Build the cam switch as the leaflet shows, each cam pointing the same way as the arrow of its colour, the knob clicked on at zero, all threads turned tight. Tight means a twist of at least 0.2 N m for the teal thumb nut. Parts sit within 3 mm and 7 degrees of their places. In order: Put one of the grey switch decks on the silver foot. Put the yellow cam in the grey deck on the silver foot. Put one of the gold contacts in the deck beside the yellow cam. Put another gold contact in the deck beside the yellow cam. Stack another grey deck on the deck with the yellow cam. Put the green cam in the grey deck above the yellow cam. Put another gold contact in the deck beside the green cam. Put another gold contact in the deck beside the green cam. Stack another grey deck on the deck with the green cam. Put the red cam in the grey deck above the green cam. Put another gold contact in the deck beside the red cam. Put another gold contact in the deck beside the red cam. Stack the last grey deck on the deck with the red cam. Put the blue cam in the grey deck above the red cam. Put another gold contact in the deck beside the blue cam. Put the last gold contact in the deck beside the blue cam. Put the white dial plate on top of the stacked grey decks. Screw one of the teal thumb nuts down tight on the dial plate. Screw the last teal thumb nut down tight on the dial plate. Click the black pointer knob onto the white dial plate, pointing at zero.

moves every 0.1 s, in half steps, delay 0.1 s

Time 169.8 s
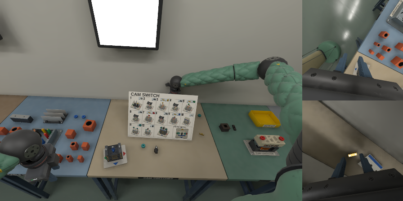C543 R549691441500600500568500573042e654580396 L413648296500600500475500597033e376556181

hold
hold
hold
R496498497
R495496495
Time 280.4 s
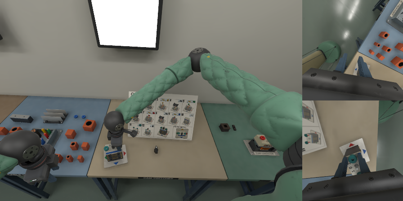C543 R465675341500600500531500405032e564575405 L413648296500600500475500597033e376555181

R504496501500382500500
R504498501500382500500
R502496500500382500500e484482497
R504498499500384500500
R502496498500382500500e479482494
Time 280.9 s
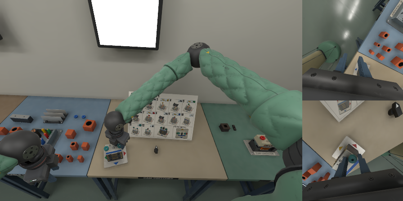C543 R465675341500600501598500480032e562568405 L413648296500600500475500597033e376556181

R502498498500384500500
R502496500500384500500e479480494
R504498501500382500500
R504496501500380500500
R504498499500380498500e481484494
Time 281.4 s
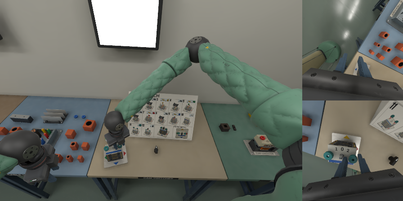C543 R465675341500600500566500575032e559562404 L413648296500600500475500597033e376555181

R502496500500382500500
R502498500500384500488
R504498501500418500500e487494495
R504498499500462500500
hold
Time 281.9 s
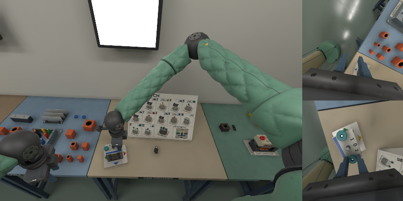C543 R465675341500600500482500598024e557558403 L413648296500600500475500597033e376556181

hold
R502498498500532500500
R502502498500576500500
R502502498500604500500e502526502
R502504498500616500500
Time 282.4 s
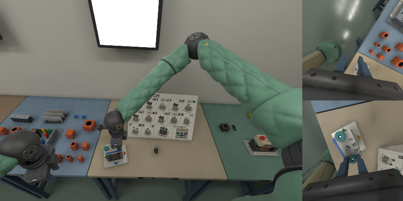C543 R465675341500600500514500599024e558560404 L413648296500600500475500597033e376555181

R502504498500620500500
R502504498500620500500e502534500
R502504498500618502500
R502504498500622502500e506532501
R502502498500618502500
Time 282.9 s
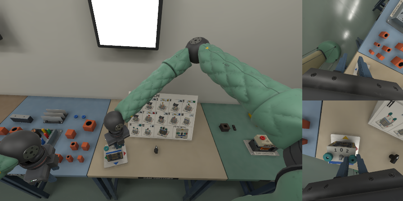C543 R465675341500600501593500536024e560566404 L413648296500600500475500597033e376555181

R502502498500618502500
R502502498500618502500e508532502
R502502498500620502500
R502502498500620502500
R502502498500620502500e508538500
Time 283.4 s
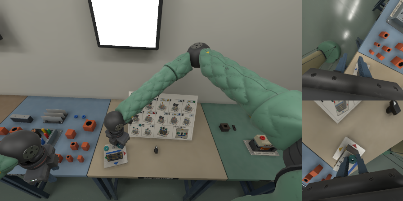C543 R465675341500600501577500437024e563573405 L413648296500600500475500597033e376555181

R502502498500618502500
R502502498500618500500e504532499
R502502498500618500500
R502502498500620502500e505534497
R502502498500620502500
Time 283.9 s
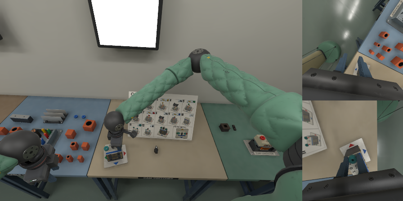C543 R465675341500600500483500402024e566580405 L413648296500600500475500597033e376556181

R502502498500618502500e507534497
R502502498500620500500
R502502498498620500500
R502502498498620502500e507536495
R502502498500618502500
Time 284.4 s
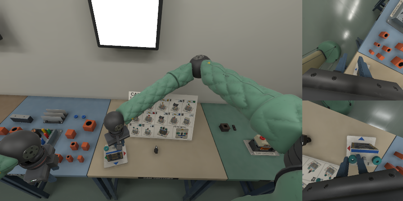C543 R465675341500600500406500466024e569587405 L413648296500600500475500597033e376556181

R502502498500620500500
R502502498500618500500e505540493
R502502498500592500500
R502502498500544500500
hold
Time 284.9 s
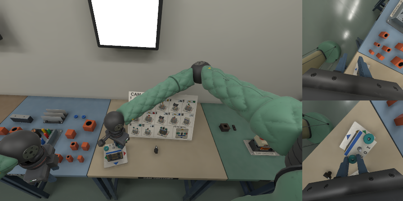C543 R465675341500600500416500555024e571594404 L413648296500600500475500597033e376555181

hold
R502502498500500502510
R502502498500500502508
hold
hold
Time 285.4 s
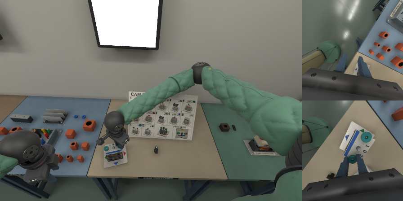C543 R465676341500600500417500556032e572594404 L413648296500600500475500597033e376556181

R502498500500490500500
R504494501500448500500
R504492501500406500500e485472503
R504492499500388500500e479466502
R502494498500386500500e481468502
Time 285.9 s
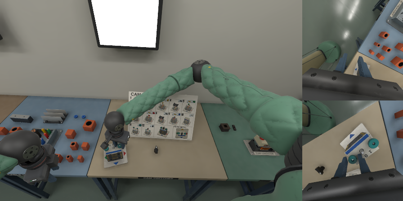C543 R465675341500600500400500505032e570589404 L413648296500600500475500597033e376555181

R502498498500384500500
R502498500500386500500
R504498501500388500500e485474501
R504496501500386500500
R504496501500386500500
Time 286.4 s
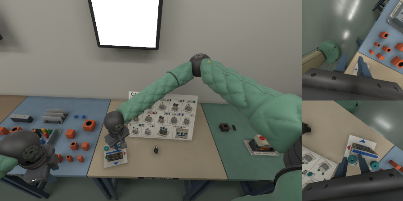C543 R465675341500600500444500417032e567582405 L413648296500600500475500597033e376555181

R502498498500388500500e482478498
R502498500500384500500
R502498500500386500500
R504498499500388500500e486478499
R504496499500388500500
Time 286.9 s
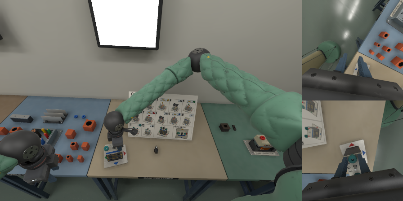C543 R465675341500600500541500409032e564575405 L413648296500600500475500597033e376555181

R502496500500386500500
R504498501500386500500e482478497
R504498501500386500500
R502496498500386500500
R502498498500388500500
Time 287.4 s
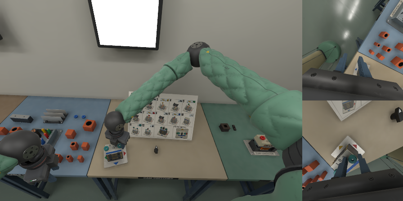C543 R465675341500600500599500487032e562569405 L413648296500600500475500597033e376556181

R502496500500386500500e479480494
R504498501500386498500
R502496498500386500500
R504498499500396500487e485488495
R504498501500436500500
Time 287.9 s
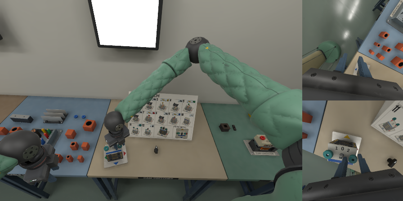C543 R465675341500600500564500577032e559563404 L413648296500600500475500597033e376556181

hold
hold
hold
hold
hold
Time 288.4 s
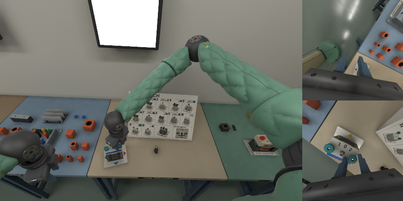C543 R465675341500600500556500583024e559562404 L413648296500600500475500597033e376555181

R502496498
R502498498500510500500
R502500498500548500500
R502502498500586500500
R502502498500606500500e500528500
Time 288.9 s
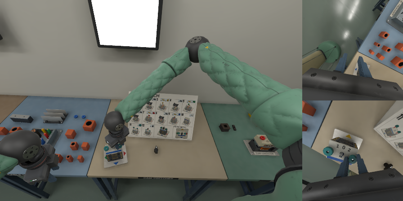C543 R465675341500600500579500562024e559564404 L413648296500600500475500597033e376555181

R502502498500610502500
R502502498500612502500
R502502498500612502500e506530501
R502502498500612500500
R502502498500608500500
